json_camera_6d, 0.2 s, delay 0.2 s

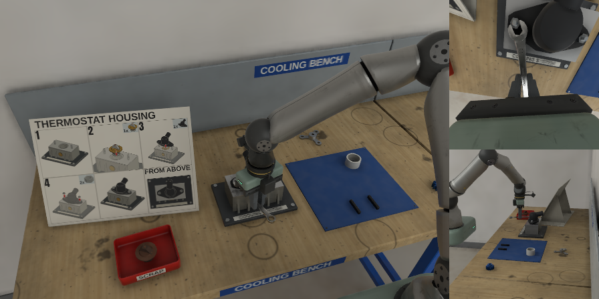R 85 138 922, 1 76 65, 85 -35 39, 12. Camera 1657, -1 -75 -66
{"arm": {"position": [0.085, 0.138, 0.922], "rotation": [-0.521, -0.555, 0.648, 0.853, -0.346, 0.390], "gripper": 0.012}}

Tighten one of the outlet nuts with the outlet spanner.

{"arm": {"position": [0.079, 0.134, 0.928], "rotation": [-0.521, -0.556, 0.648, 0.854, -0.345, 0.390], "gripper": 0.000}}
